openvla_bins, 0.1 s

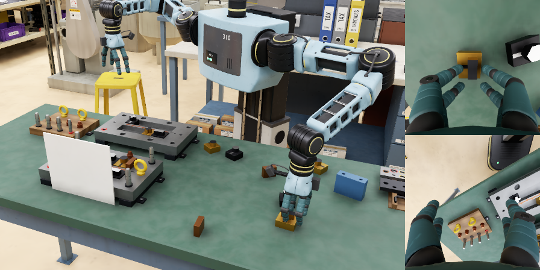R -346 -272 1675, -2 90 44, 62 36 -70, 112, tips 19 -66 131, 19 66 131, -19 66 131, -19 -66 131. L 247 211 1120, -2 90 44, 45 -39 81, 31, tips 18 24 131, 19 -24 131, -19 -23 131, -19 23 131. Base. Camera 717, 1 -90 -44

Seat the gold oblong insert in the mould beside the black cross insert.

128 128 128 128 128 128 255 128 128 128 128 128 128 128 128 128 128 128 128 128 128 128 128 128 128 55 128 123 128 128 133 128 128 133 128 128 123 128 128 128 128
